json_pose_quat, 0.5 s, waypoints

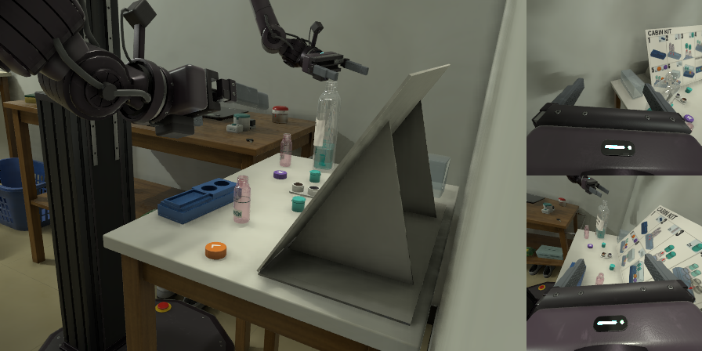R 360 -131 194, 13 96 -24, 94 -5 33, 110. L 326 468 219, 93 -33 -18, -35 -93 -10, 110. Base. Camera 691 -599 289, -47 83 -31, 86 51 5
{"right": {"position": [0.360, -0.131, 0.194], "rotation": [0.321, -0.495, -0.612, -0.527], "gripper": 0.110}, "left": {"position": [0.326, 0.468, 0.219], "rotation": [0.075, 0.750, -0.169, 0.635], "gripper": 0.110}, "base": [0.000, 0.000, 0.000]}

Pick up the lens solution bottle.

{"right": {"position": [0.329, -0.108, 0.182], "rotation": [0.139, -0.291, -0.743, -0.586], "gripper": 0.070}, "left": {"position": [0.292, 0.402, 0.212], "rotation": [0.040, 0.766, -0.109, 0.632], "gripper": 0.105}}
